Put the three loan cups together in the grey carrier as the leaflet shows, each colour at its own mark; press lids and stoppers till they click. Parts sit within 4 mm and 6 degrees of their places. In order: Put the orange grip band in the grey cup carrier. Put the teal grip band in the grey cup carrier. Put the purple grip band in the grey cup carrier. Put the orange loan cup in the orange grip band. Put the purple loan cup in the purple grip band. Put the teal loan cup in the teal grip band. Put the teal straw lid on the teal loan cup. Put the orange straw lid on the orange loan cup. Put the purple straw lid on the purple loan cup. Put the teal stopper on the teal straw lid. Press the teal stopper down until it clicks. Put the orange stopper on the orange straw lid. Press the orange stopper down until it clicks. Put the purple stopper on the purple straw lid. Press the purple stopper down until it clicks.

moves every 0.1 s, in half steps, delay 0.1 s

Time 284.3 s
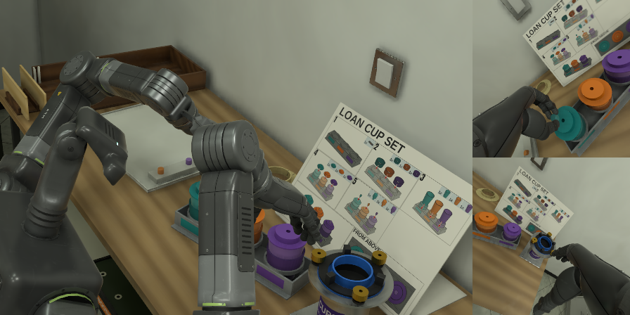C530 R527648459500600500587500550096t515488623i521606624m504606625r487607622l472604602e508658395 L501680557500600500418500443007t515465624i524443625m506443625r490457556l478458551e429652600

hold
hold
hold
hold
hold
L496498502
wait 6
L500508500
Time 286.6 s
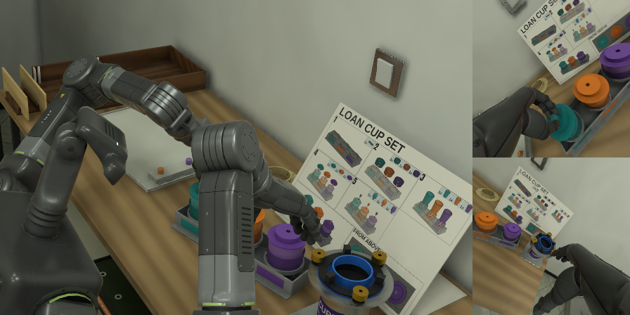C530 R527648459500600500587500550096t515488623i521606624m504606625r487607622l472604602e508658395 L502686557500600500417500444007t515465624i524443625m506443625r490457556l478458551e430654602

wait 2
Lt501494498i499503499m500503499
Lt500499500i500501500m500501500
Lt500501500i500499500m500499500
Lt500501500i500498500m500498500
Lt500502500i500497500m500497500
Lt500503500i500497500m500497500
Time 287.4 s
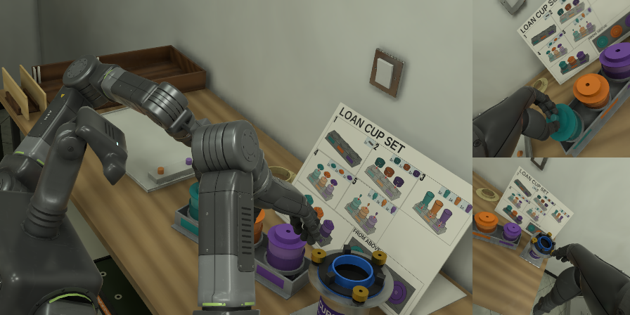C530 R527648459500600500587500550096t515488623i521606624m504606625r487607622l472604602e508658395 L502686557500600500417500444010t515467625i524442625m506442625r490457556l478458551e430654602

Lt500507500i500493500m500492500r500502503l500501501
Lt500505500r500503504l501502505
Lr500502506l500501504
Li500498500r500500504l500501502
Lr500500502l500500502
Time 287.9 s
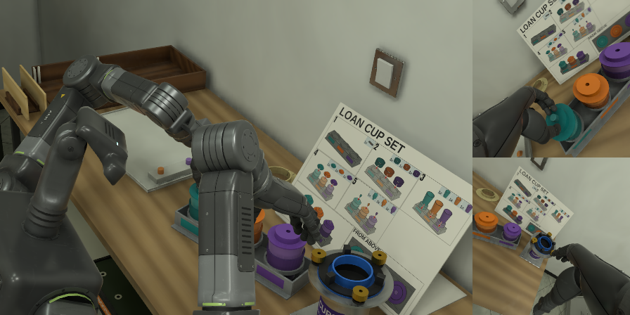C530 R527648459500600500587500550096t515488623i521606624m504606625r487607622l472604602e508658395 L502686557500600500417500444025t515473625i524434625m506434625r490459559l479460554e430654602

Lr500500502
Lr500500502
L498496500r500500502l500500502
L498492500r500500502
L496488500e496490494
L498484502r500500501l501500501
